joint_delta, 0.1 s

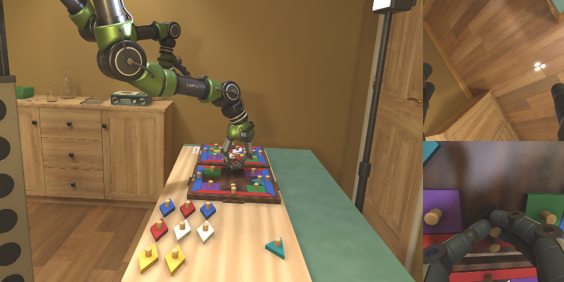R joints 11 6 74 -18 -51 -144, 517 -324 54, -8 9 -99, -77 62 12, 2, tips 0 -11 145, 12 5 145, -12 12 147. L joints 0 37 61 0 -110 0, 727 221 255, 48 0 -88, -88 0 -48, 126, tips 0 75 145, 12 -74 147, -12 -74 147. Torso joints 831. Base. Camera -350 -1049 427, 70 67 -25, 70 -71 4

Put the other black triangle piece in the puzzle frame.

R498504484496511507498t500504498i500500500m500494498 B500500500
